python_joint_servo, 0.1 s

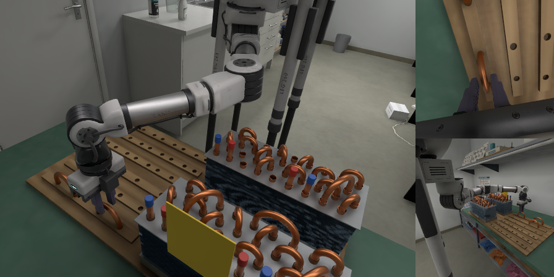R joints -34 91 96 65 87 85 58, 882 14 81, -1 0 -100, -100 -2 1, 22. Torso joints 671. Base. Camera 1113 415 596, -69 -41 -59, -55 83 7
arm.servo_j([-0.589, 1.583, 1.668, 1.138, 1.512, 1.492, 1.007])
arm.gripper.move(0.022)
torso.move(0.671)
base.move(0.000, 0.000, 0.000)

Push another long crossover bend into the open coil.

arm.servo_j([-0.589, 1.575, 1.673, 1.138, 1.518, 1.483, 1.007])
